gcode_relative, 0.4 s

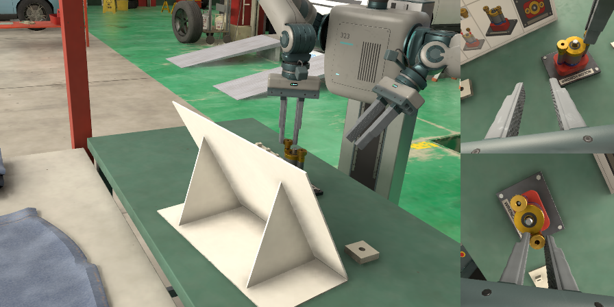R 594 82 128, 0 0 -100, 61 -79 -1, 24. L 556 254 168, 54 -34 -76, -53 -85 0, 40. Camera 1553 751 564, -68 -62 -39, -69 73 5

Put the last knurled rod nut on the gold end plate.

T1 G91 G1 X-0.1 Y0.0 Z0.0 A0.1 B-0.3 C-44.9 S10.0
